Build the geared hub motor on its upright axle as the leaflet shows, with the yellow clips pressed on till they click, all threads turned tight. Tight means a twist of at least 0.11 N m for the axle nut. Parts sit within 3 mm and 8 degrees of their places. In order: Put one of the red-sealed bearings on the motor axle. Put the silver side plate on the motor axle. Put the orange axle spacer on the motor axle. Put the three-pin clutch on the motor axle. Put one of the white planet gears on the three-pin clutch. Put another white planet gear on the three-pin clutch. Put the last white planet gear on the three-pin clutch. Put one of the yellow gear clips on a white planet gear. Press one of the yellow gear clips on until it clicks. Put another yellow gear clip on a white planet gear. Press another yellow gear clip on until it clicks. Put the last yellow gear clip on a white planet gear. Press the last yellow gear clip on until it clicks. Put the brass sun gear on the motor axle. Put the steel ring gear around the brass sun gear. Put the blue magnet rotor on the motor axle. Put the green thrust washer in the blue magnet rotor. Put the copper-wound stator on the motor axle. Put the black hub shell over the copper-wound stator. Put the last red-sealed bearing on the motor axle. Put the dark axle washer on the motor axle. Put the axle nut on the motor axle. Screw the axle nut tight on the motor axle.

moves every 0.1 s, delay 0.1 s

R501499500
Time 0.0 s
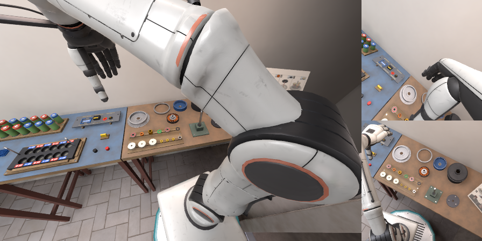C548 R429559345500600500462499593136t521485675i530648677m506649678r482650673l460647646e530533267 E478547

E510508
E535528
E567552
E590570
E592572
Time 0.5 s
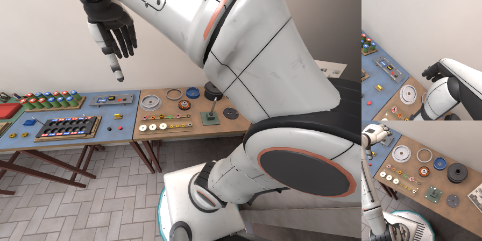C556 R450556357500600501478499598136t521485675i530648677m506649678r482650673l460647646e536530263 E488555

E573557
hold
hold
hold
hold
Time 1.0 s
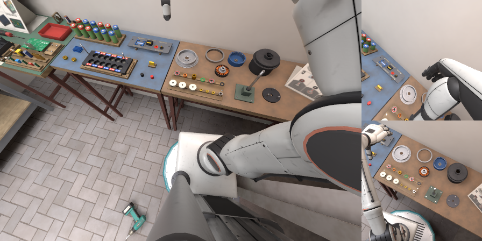C569 R491551370500600501509499600136t521485675i530648677m506649678r482650673l460647646e544526254 E505569

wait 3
E495493
E480471
E460444
E447426
E450430
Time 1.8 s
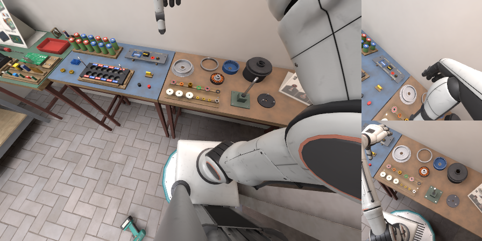C564 R482553367500600501502499600136t521485675i530648677m506649678r482650673l460647646e543527256 E502563

E466453
hold
hold
hold
hold
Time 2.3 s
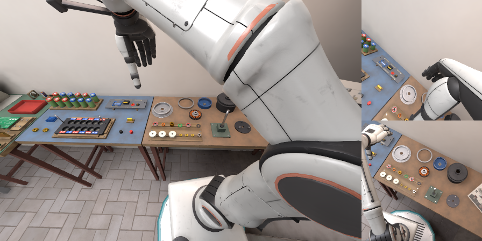C549 R458558359500600501484499599136t521485675i530648677m506649678r482650673l460647646e538532260 E491549

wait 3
Ri498500500m500488500r500497501
Ri495500500m500457491r500465500l501486506
Ri493500499m501426462r501423476l505444506
Ri494500499m503433441r503420439l510414475
Rm506464443r504453426l509432438
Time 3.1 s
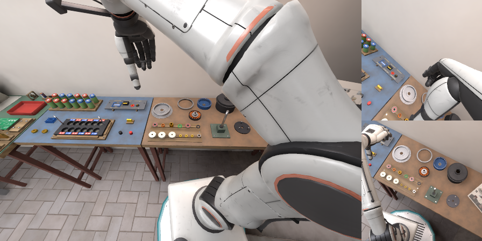C549 R458558359500600500484499599117t521485675i525648677m503598664r482604669l462622654e538532260 E491549

Rm502490474l505471442
Rm500498488l500498467
Rm500500495l501500493
Rr500500498l501500497
Rl501500498
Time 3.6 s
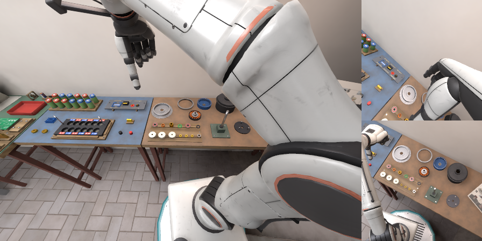C549 R458558359500600501484499599100t521484675i522648676m509562607r486557595l470554588e538532260 E491549

Rl500501496 B495501500
Rl500501498 B483504500
R501499498l500501499 B467507500
B455510500
B449511500
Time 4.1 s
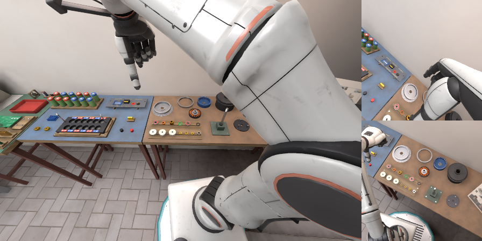C549 R458559358500600500484500599100t521484675i522648676m509562606r486557594l470555585e538532259 E491549

B451510500
B461508500
B476505500
hold
hold
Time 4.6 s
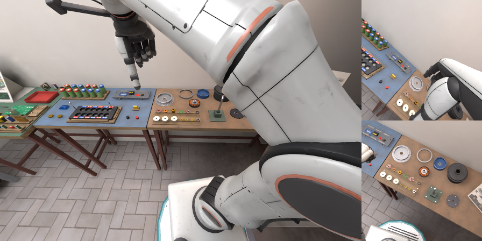C549 R458558359500600501484499599100t521484675i522648676m509562606r486557594l470555585e538532261 E491549

hold
hold
hold
hold
hold
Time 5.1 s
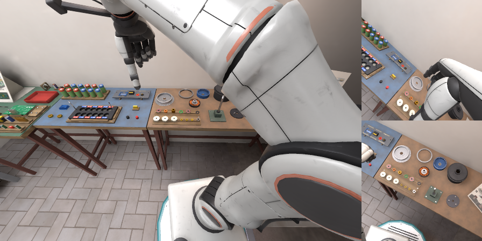C549 R458558359500600501484499599100t521484675i522648676m509562606r486557594l470555585e538532260 E491549

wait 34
R502499500i500498501
R507496501500500501500t500506501i500487502
R513495504500499502500t500511501i500481502
R524506509499497504500t500512501
R533521514499496505500t500513500i500489500
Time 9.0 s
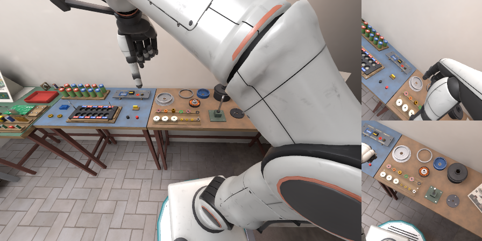C549 R460557359499600501483499599086t522491676i522634678m509562606r486557594l470555585e539533259 E491549

R537533516499496507500t500512500i500488500
R535537516499496507500t500512500i500488500
R533539516499496507500t500512500i500489497
R533541516498495508500t500512500i500488488
R531541516498495508500t500510499i501488481
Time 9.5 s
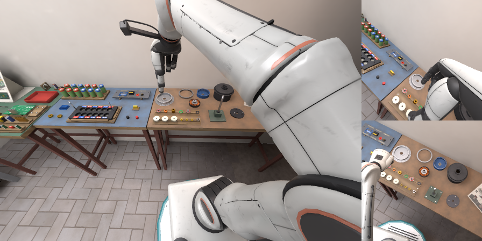C549 R477574368487599497475500597056t522511677i522615677m509562606r486557594l470555585e541534248 E491549

R530542516499496507500t500509493i502489483
R530544516499496507500t500510485i502490491
R529542515498496507500t500507486i501497497
R528543515498496506500t500504490i500496500
R527544515498497505500t501507491i500498500
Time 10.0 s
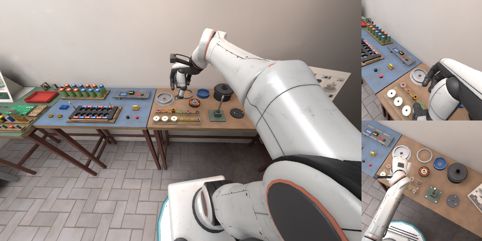C549 R492597377474596490465500594030t522528663i524597656m509562606r486557594l470555585e535533251 E491549

R525544514t501505498i500499500
R525545514t501507498i501493497m500500498r500500498l500500498
R523545513t500499498i500499500m500500499r500500501l501500500
R520543513501500500500t501501498r500500501
R516540510t501501498m500500501l500500501
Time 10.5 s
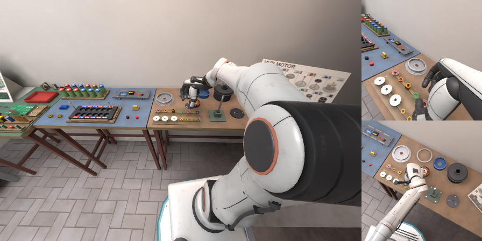C549 R505621385469594487462500593020t523536656i525592655m509562604r486557593l470555584e534532265 E491549

R510531507t501508498i501495498m500500499r500500499l500500499
R504517503t500503500i500501500m500500501r500500499l500500499
Ri500501501r500500501
Rr500500501
Ri500501500l500500501
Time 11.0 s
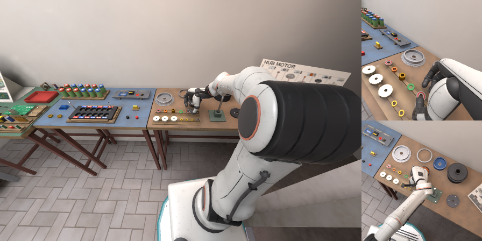C549 R510635388469594487462500592017t524539655i524594656m509562605r486557593l470555584e535533274 E491549

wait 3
Rl501500500
hold
hold
R502495500
R503494500
R504502500
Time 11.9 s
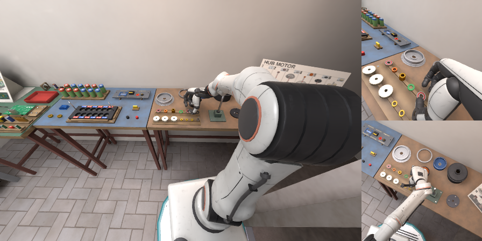C549 R510634388470595488462500593019t524538655i524595656m509562606r486557594l470555585e535533274 E491549

R503512501
R502510501
R501503500
hold
hold
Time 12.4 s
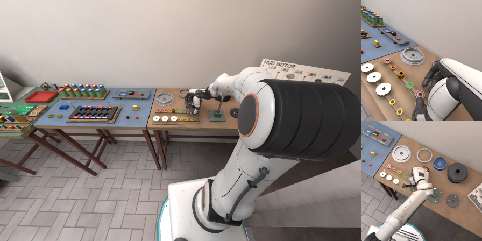C549 R511637389470594488462500593019t524538655i524595656m509562606r486557594l470555585e535533275 E491549

hold
R499504501
R499509503500500499500
R499511502
R500508501
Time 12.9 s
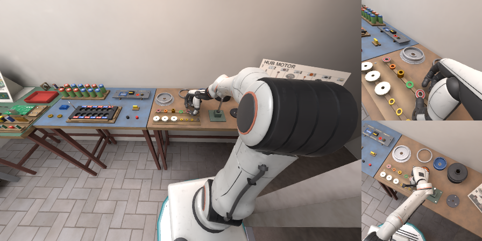C549 R511639390470595488462500593019t524538655i524595656m509562606r486557594l470555585e535533277 E491549

R500504500
R500501499
hold
hold
Rt501503500i500497500
Rt500505500i500495500
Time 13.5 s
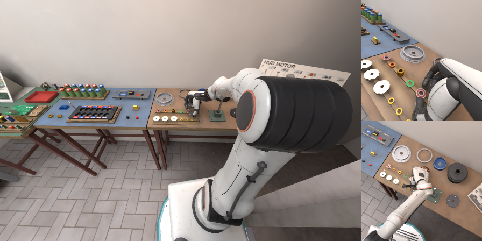C549 R511641390470595488462500593019t524538655i524595656m509562606r486557594l470555585e536534278 E491549

Rt500504500i500495500
Rt500503500i500495500
Ri500495500
Rt500498500i500499500
Rt501501498i501497498m500500498r500500498l500500498
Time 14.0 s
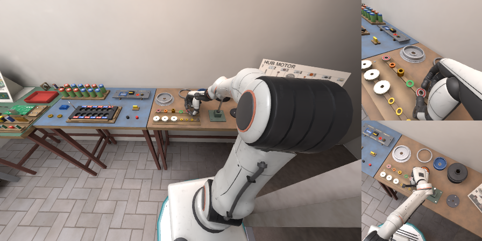C549 R511641390470595488462500593011t524543655i525589657m509562606r486557594l470555585e536534278 E491549

Rt501503498i501497498m500499495r500500496l500500496
Rt500502499r500500496
Rt500504499i500496499m500500495r500500496l501501496
Rt500505499i500495499m500500496r500500496l501501497
Rt501506498i501494498m500500496r500501496l501501497
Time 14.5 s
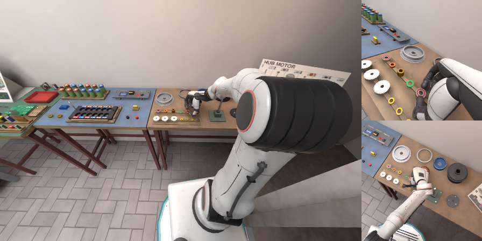C549 R511641390470595488462500593011t524542655i525588656m509561599r486557589l470556580e536534278 E491549

Rt500507498i501493498m500501496r500501496l500501497
R501498500t500508497i501493497l500501497
R504487499i501492497m500501497r499501497
R509474498t501509497m500501497l500501498
R518463497t501510496i502491496m500501497r500501498l500501498
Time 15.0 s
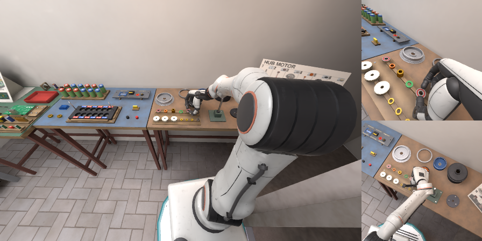C549 R512638389470595488462500593012t524542655i525588657m509563593r486558583l469558575e536533277 E491549

R527459496m500501497r500502498l500501498
R533458495
R535461495r499502498
R537463495
R539464495
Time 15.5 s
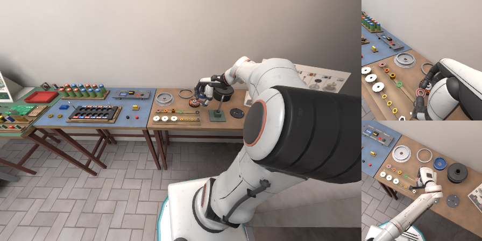C549 R527617387470595489463499593012t524542655i525588657m509564590r486560581l469559573e535533270 E491549

R540465494
R541467494
R542471494
R541477494
R531490496
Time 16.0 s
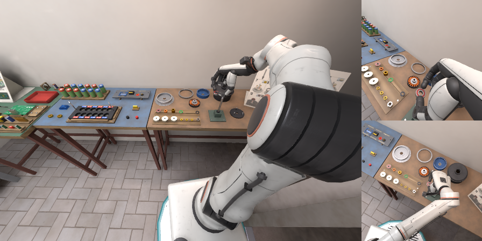C549 R549599384470595489463499593012t524542655i525588657m509564590r485561580l469559573e537533271 E491549

R520502497
R509506498
hold
hold
R500499500
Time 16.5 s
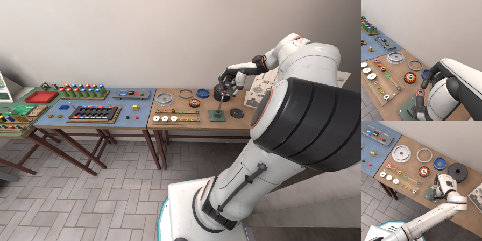C549 R557599383470595488462500593012t524542655i525588657m509564590r485561580l469559573e540533274 E491549

hold
hold
R501505499
R501510500
R501510500
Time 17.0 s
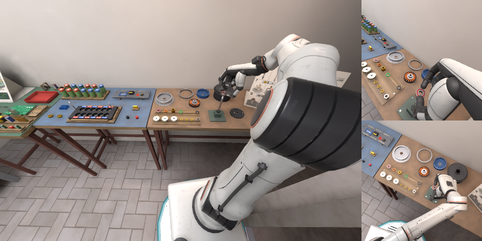C549 R557601383471595488462501593012t524542655i525588657m509564590r485561580l469559573e540533274 E491549

R501509500501500500500
R500513499
R500520499
R500526499
R500531499
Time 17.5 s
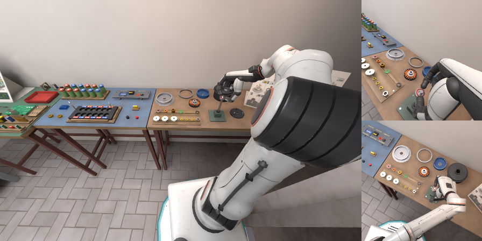C549 R557609384470595488462500593012t524542655i525588657m509564590r485561580l469559573e541533275 E491549

R500533499
R500534499
R499531499
R499530499
R499521499
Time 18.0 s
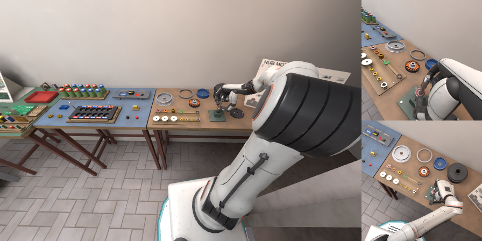C549 R557627384470595488462500592012t524543655i525588657m509564590r485561580l469559573e543534279 E491549

R499514499
R499507499
hold
hold
Rt502507498i501493497m500500499l500500499
Rt500502499i500497499l500500499
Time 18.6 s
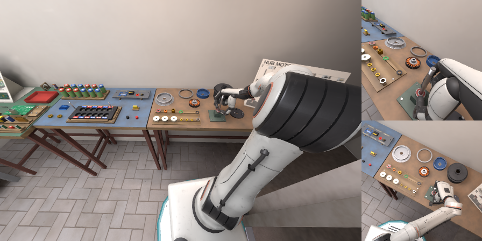C549 R558633384471595488462500593012t524543655i525588657m509564590r485561580l469559573e544535281 E491549

Rt500499500i500501500m500500501l500500501
Rt500498500m500500501l500500501
Rt500498500i500503500
Rt500497500i500503500l501500500
Ri500504500m500500501r500499501l501499501
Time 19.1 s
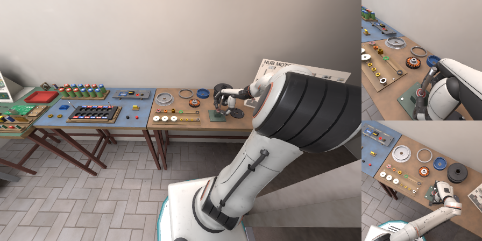C549 R557633384471595488462500593014t524541655i525589657m509564590r485561580l468559573e544535281 E491549

Rt501500500i499503500m500499507r501497504l501498505
Rm500499508r500499504l500499505
Rt500501500m500500509r500498509l501499505
R500498499m500499508l501500504
R500493499r500499507
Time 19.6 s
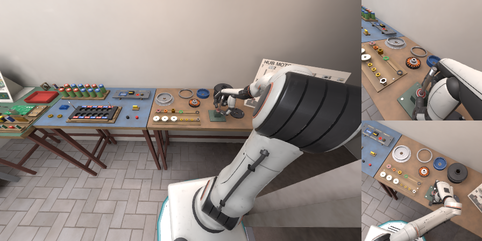C549 R557633384471595488462500593017t524540655i524593657m509563599r486558586l468557578e544535281 E491549

R500488499m500500503r500500503l501500502
R500485500m500500502r500500502l500500502
R500487500
R500492499r500500501l501499502
Rl501499501
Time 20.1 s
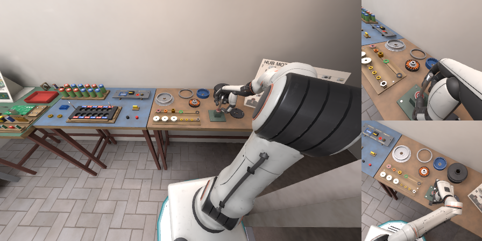C549 R557627384471595488462500593016t524540655i524594657m509562605r486557593l469557583e543534279 E491549

Rl501499501
Rl501499501
R500497500t500497500i500502500
R500486500t499492501i499508500
R500472500t495487510i497513510
R499459499t496487517i497516520
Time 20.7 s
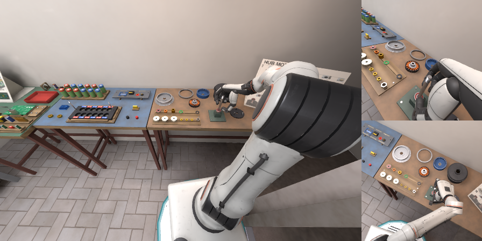C549 R557625384470595488462500593021t524537655i524597657m509562606r486557594l470555584e543534278 E491549

R498456500t499484518i499510516
R491464503t502483511i500513508
R481478508500499500500t501483504i500517502
R467490514500498499500t502485501i500520501
R457498519t500483500i500518500
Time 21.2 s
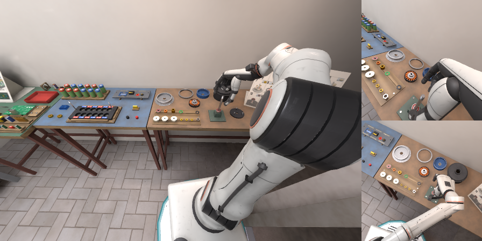C549 R553606386471595489462499592061t522510676i521623678m509562606r486557594l470555584e540533274 E491549

R451503521500499499500t500487500
R453505520501499499500t499492500i500505500
R452507521502498499500
R452509521502498499500
R453511521502499499500
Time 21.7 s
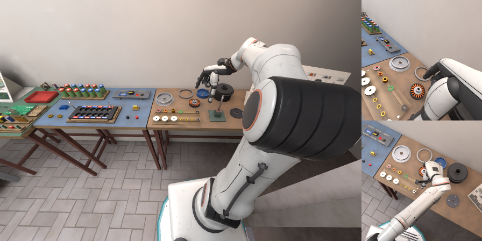C549 R529607396474596487459501591089t521492677i521641678m509562606r486557594l470555584e537534277 E491549

R453512521502499499500
R454512520502499499500
R452513521502499499500
R453514521502499499500
R455516521502499499500
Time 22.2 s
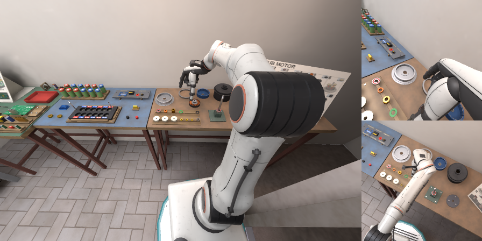C549 R503613408478597488456501590088t521492677i521641678m509562606r486557594l470555584e534535286 E491549

R455516520503499499500
R454517520503499499500
R456519520502499499500
R459522520502499500500
R467524517502499500500
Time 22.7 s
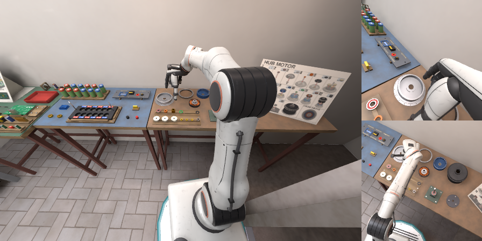C549 R479622419482598489454501589088t521492677i521641678m509562606r486557594l470555584e528540299 E491549

R479522511
R491513505
hold
hold
hold
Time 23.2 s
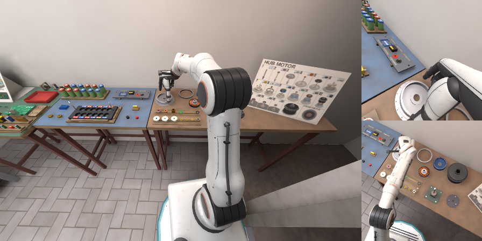C549 R469631424482598490453501588088t521492677i521641678m509562606r486557594l470555584e524544306 E491549

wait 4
R501499499
hold
hold
R500504501
R498509502500499500500
R498512502
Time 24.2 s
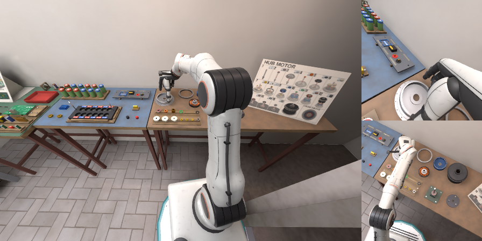C549 R469632425482598490453500588088t521492677i521641678m509562606r486557594l470555584e524544306 E491549

R500511500
R501510499
R501509499
R501505499
R501501499
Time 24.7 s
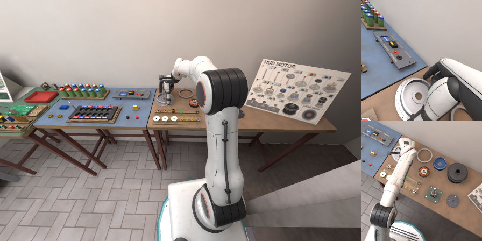C549 R468638425482598490452500588088t521492677i521641678m509562606r486557594l470555584e523546309 E491549

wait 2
Rt500505500i500494500
Rt500511500i500489500
Rt500511500i500489500
Rt500510500i500495500
Rt500505501i501493501m500500499r500500499
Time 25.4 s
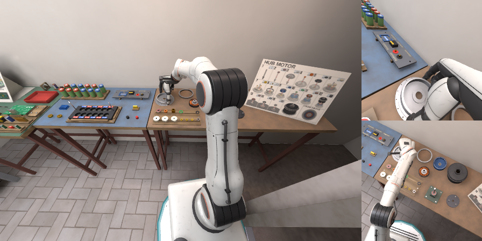C549 R468639425482598490452500588076t521500677i521633678m509562606r486557594l470555584e523546309 E491549

Rt500518502i501479502m500500496r500500496l500501497
Rt501532500i502465500m500499495l501500496
Rt502536499i502463499m500500495r500500496l501501496
Rt502537499i502463499m500500495r500500496l501501496
Rm500500496r500500496
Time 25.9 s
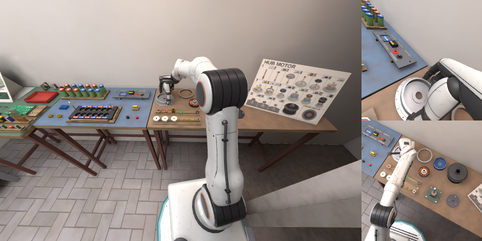C549 R468639425482598490452500588074t521501677i521631678m509561600r486557589l470556580e523546309 E491549

Rm500500496r500501496l500501497
Rm500500496r500501496l500501497
Rm500500496r500501496l500501497
R502493499m500500496r500501496l500501497
R503483498
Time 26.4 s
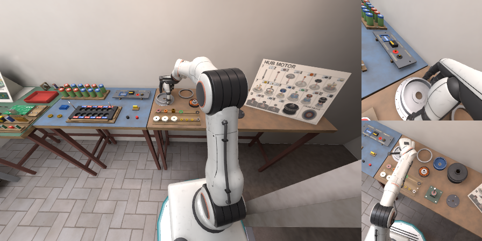C549 R468639425482598490452500588074t521502677i521631678m509562593r486558583l470558575e523546309 E491549

R510471496m500502498r499502498l500501498
R519463491
R529462486
R536463482m500501499r500502499
R540467481
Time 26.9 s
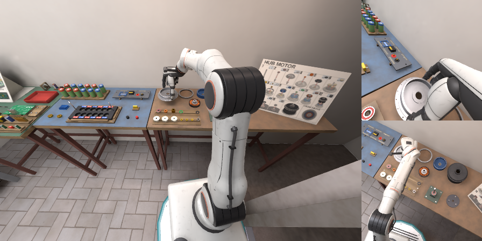C549 R478623421482598491452499588075t521502677i521631678m509563590r486560580l469559572e527541301 E491549

R544469479
R545472478
R545474478
R545476478
R547477478
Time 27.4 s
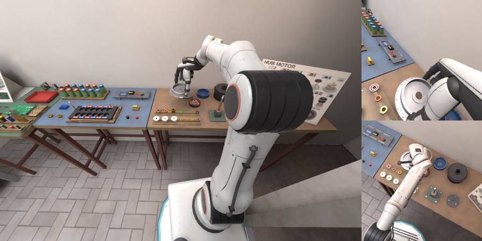C549 R501608410481598491453499588075t521501677i521631678m509564589r486561580l469559572e533536287 E491549

R546478478
R547479477
R548480476
R549481476
R550482476
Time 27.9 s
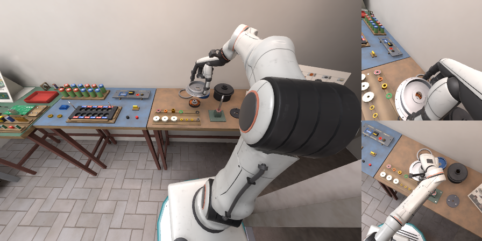C549 R526597398481598491453499588075t521501677i521631678m509564589r486561580l469559572e536533277 E491549

R549485477
R548488477
R547491477
R540497481499500500500
R528505487
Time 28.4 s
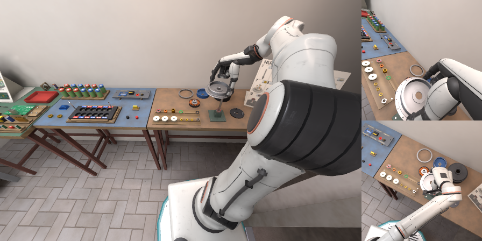C549 R552591386482598491453499588075t521501677i521631678m509564589r486561580l469559572e538533273 E491549

R515509492
hold
R501500499
hold
hold
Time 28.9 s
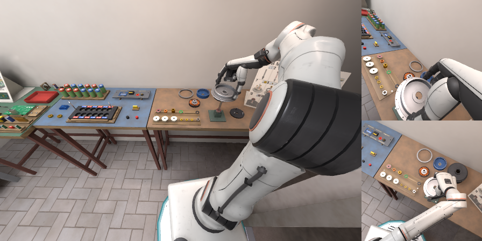C549 R558594383481598491453499588075t521502677i521631678m509564589r486561580l469559572e539533273 E491549

hold
hold
hold
R499499499
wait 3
R500504500500500498500
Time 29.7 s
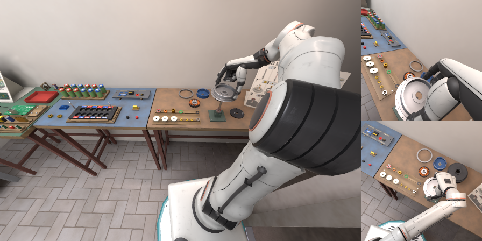C549 R558594383482598490453500588075t521502677i521631678m509564589r486561580l469559572e539533273 E491549

R499509500500500497500
R498509500
R499507499
R500510499
R500516499
